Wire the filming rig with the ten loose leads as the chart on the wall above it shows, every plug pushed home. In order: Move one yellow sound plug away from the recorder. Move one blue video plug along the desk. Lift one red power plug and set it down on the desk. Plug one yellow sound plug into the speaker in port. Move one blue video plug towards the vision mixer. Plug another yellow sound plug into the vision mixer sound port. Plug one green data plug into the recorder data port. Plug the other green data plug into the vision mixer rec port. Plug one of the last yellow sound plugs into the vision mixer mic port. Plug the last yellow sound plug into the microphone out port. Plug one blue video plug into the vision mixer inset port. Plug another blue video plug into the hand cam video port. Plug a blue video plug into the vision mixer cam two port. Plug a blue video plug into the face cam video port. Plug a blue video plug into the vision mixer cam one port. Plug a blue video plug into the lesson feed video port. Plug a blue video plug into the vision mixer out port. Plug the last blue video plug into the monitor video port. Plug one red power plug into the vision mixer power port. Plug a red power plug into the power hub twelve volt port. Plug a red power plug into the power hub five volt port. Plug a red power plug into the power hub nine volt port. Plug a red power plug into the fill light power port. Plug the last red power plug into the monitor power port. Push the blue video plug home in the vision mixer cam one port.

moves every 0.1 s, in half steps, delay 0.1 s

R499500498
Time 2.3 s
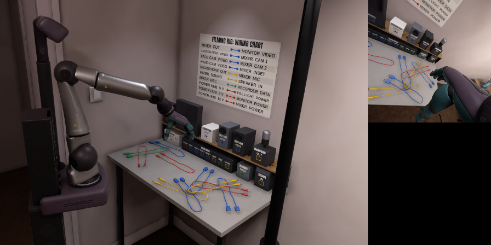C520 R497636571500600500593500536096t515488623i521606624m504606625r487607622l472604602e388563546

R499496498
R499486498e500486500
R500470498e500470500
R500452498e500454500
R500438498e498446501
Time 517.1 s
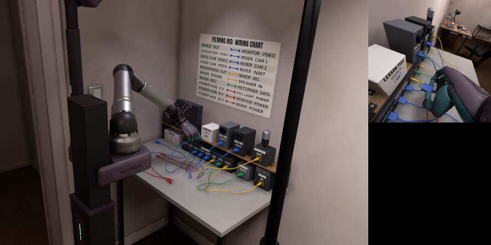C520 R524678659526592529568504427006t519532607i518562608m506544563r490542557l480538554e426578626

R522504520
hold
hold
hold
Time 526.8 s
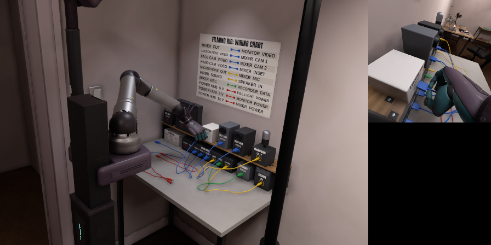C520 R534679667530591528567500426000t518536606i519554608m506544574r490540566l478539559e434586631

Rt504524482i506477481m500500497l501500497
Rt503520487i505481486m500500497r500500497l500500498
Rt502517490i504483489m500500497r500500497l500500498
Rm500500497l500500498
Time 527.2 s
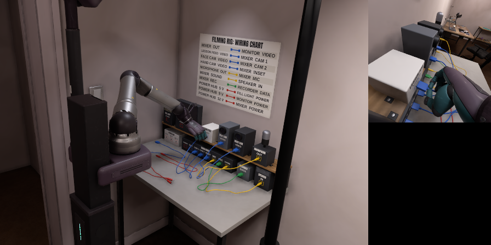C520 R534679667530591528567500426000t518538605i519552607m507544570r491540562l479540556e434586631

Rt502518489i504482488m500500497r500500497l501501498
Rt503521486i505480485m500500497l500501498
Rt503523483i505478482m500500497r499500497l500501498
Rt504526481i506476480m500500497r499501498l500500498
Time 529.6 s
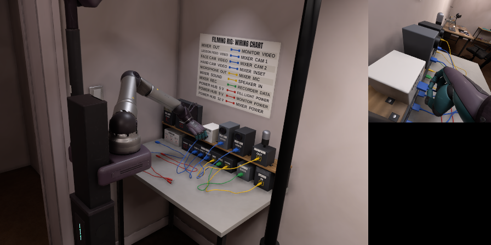C520 R534678667530591527567500426000t517539606i519553608m507545563r490542556l478542551e435586631

Ri507474477r500501500
hold
hold
R499498496
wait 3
Rt505525481i506475479
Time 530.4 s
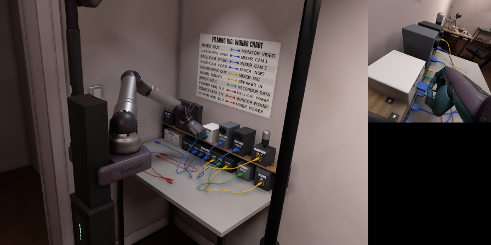C520 R534678667530592527567500426000t517539606i519553608m507545563r490543556l478542551e435586631

Rt503515490i504486489m500499503r500498502l500499501
Rt501500498i500503497m500499507r500499504l500499503
Rt500490501i498513500r500498506l501498505
Rt500488501i498514500m500500505l500499504
Rt499488502i498512502
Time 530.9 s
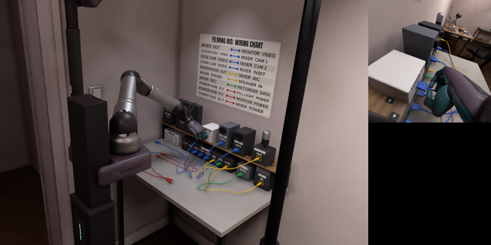C520 R534678667530592527567500426003t518534606i518560607m507544569r490541561l479540555e435586631

Rt500496500i500503500m499500505r500500502l500500502
Ri500499500r500500502
Rt500502500r500500502
Rm500500501r500500502l500500502
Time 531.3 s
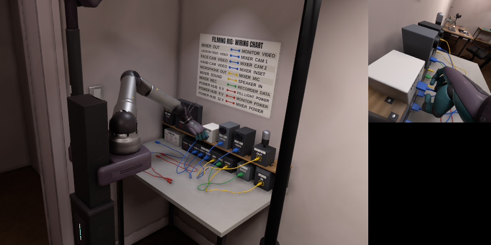C520 R534678667530592527567500426013t517527606i517566608m506543574r490541564l478540558e435586631

Rt500501500r500500502
R500498498
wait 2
R496494493
R491490488
R480478479
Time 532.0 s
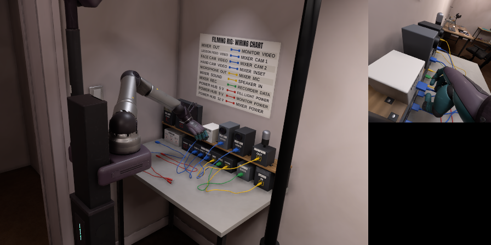C520 R534678667530592527567500426011t517528606i517566608m506543574r490540566l478540559e435586631

R466468469502498500500
R441462453503492503500
R414464439507482506500
R382476425510468511500
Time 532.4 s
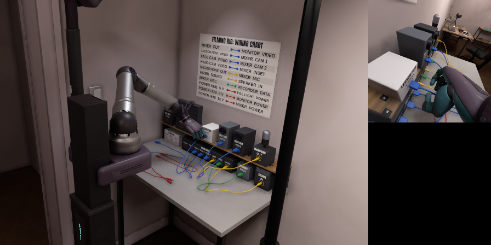C520 R528674662529591528568501427011t517528606i517566608m506543574r490540566l478540559e430581628

R361490420513456515500
R351506428516440520500
R353518445517430524500
R373526474514420528500
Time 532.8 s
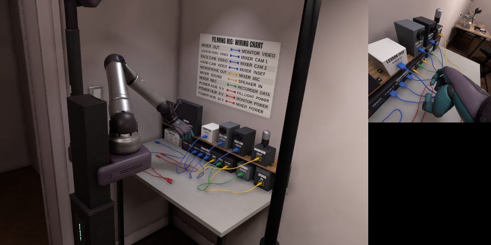C520 R507672652513591540584511446011t517528606i517566608m506543574r490540566l478540559e419565616

R392528504513414532500
R413528529509412531500
R429526549508412527500
R438526563507414524500
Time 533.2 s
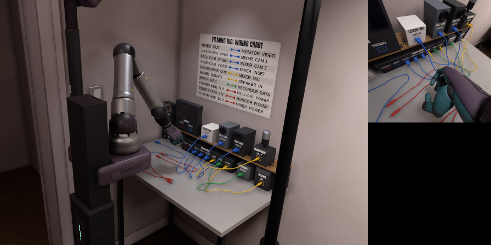C520 R489678652479588543595528488011t517528606i517566608m506543574r490540566l478540559e432550606

R439530574504410519500
R434538587503402515500
R426546598503394507500
R418552606507390496500
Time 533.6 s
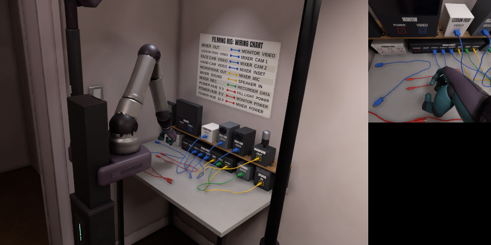C520 R477683663453584526586538534011t517528606i517566608m506543574r490540566l478540559e461550602

R413558609513392487500
R407566608523396479500
R402572600533404475500e504600581
R403572588541412475500e454588592
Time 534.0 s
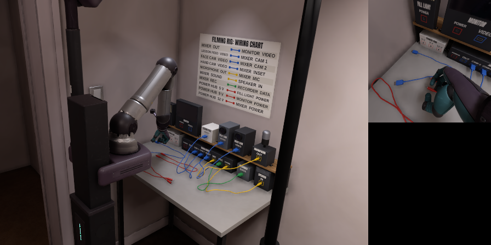C520 R463693679450587503555529578011t517528606i517566608m506543574r490540566l478540559e481564606

R407568571542424479500
R427554551536440486500
R449540533529460490500
R473524518517478496500
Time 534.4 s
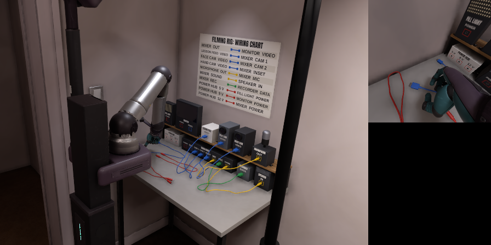C520 R449703690459591503521506598011t517528606i517566608m506543574r490540566l478540559e474576619

hold
R495502503504496499500
R500500498
hold
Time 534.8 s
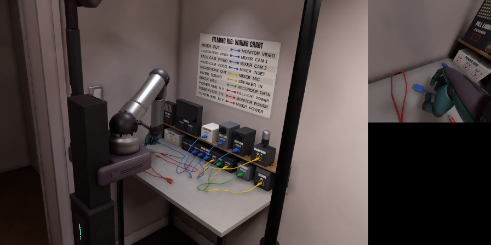C520 R447705692460591506514500599011t517528606i517566608m506543574r490540566l478540559e471580622

hold
R491508502t499495500i499504500
R482518508
R467534517500498500500
